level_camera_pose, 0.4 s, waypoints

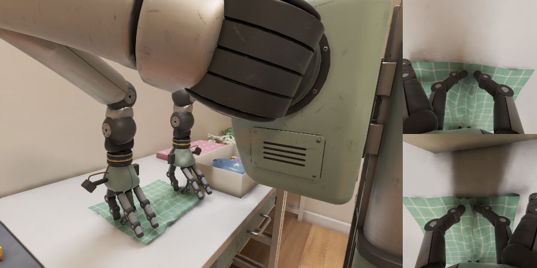R -55 334 714, 0 100 0, 81 0 -59, 13, tips 0 -17 145, 23 103 129, 0 14 146, -23 102 129. L -192 334 527, -1 100 0, -82 -1 58, 9, tips 0 16 145, 23 -103 129, 0 -11 146, -23 -102 129. Base. Camera 352, 1 19 98, 100 -5 0
R486583429500600500581500441013t500500500i500500500m500500500r500500500 L452583382499600500418499558009t500500500i500500500m500500500r500500500 B500500500

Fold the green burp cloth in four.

R486584428501600500581499441001t500506500m500493500r500500501 L452584381499600500419500558000t500493499i500499500m500506500
